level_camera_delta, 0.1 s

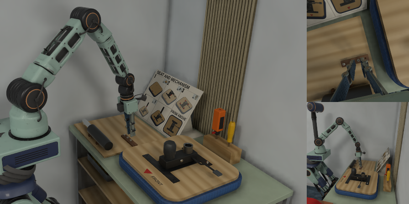R -63 774 1515, 13 99 8, 54 0 -84, 20. Base. Camera 1563, 2 37 93, 100 -6 0

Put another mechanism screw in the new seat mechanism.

R500515499500500500501 B500500500
